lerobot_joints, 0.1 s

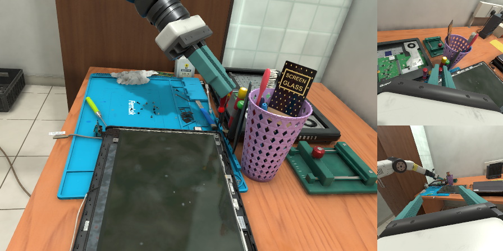R joints 18 40 1 123 87 77 14, 561 -24 256, 30 95 -7, 95 -30 1, 110. L joints 34 72 -30 42 87 37 -85, 805 688 117, 79 14 -60, 19 -98 1, 11. Camera 1041 243 343, -48 69 -54, 77 62 12
{"right_j1.pos": 18.4, "right_j2.pos": 40.4, "right_j3.pos": 0.8, "right_j4.pos": 123.2, "right_j5.pos": 86.6, "right_j6.pos": 77.2, "right_j7.pos": 13.5, "right_grip.pos": 100, "left_j1.pos": 34.2, "left_j2.pos": 71.7, "left_j3.pos": -30.0, "left_j4.pos": 42.3, "left_j5.pos": 87.0, "left_j6.pos": 37.3, "left_j7.pos": -84.9, "left_grip.pos": 10}

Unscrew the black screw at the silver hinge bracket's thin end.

{"right_j1.pos": 18.4, "right_j2.pos": 40.5, "right_j3.pos": 0.8, "right_j4.pos": 123.1, "right_j5.pos": 86.6, "right_j6.pos": 77.1, "right_j7.pos": 13.6, "right_grip.pos": 100, "left_j1.pos": 30.8, "left_j2.pos": 68.8, "left_j3.pos": -28.4, "left_j4.pos": 50.4, "left_j5.pos": 91.5, "left_j6.pos": 27.6, "left_j7.pos": -86.5, "left_grip.pos": 0}
